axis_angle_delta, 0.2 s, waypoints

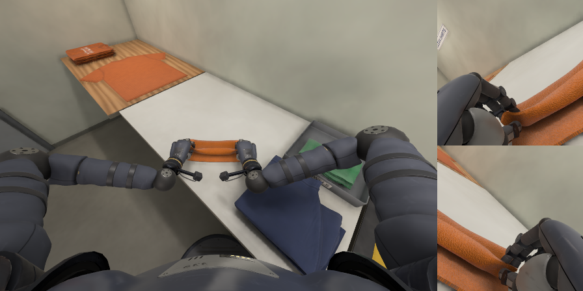R 517 -86 31, 57 8 -82, 82 4 57, 5, tips 15 39 123, 20 59 125, 4 59 125, -12 58 122, -28 59 109. L 522 124 30, 56 -12 -82, -81 11 -57, 3, tips 16 -41 122, 23 -61 126, 4 -58 124, -12 -56 121, -27 -58 110. Base. Head 0 52. Camera 126 0 564, 62 0 -78, 0 -100 0

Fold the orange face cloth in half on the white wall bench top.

right position: 0.6 0.0 0.4; rotation: 0.35 0.86 -0.38 0.2; gripper: 2.6; thumb: -0.1 -1.4 0.2; index: 0.1 0.9 0.0; middle: 0.0 0.8 0.0; ring: 0.0 1.0 0.0; little: 0.0 1.0 0.0
left position: 0.6 -0.1 0.3; rotation: -0.01 0.99 -0.14 0.5; gripper: 2.8; thumb: -0.2 1.6 0.2; index: -0.2 -0.7 -0.1; middle: 0.0 -0.9 0.1; ring: 0.0 -1.1 0.1; little: 0.0 -1.1 0.0
base: 0.0 0.0 0.0
head: -0.8 0.0
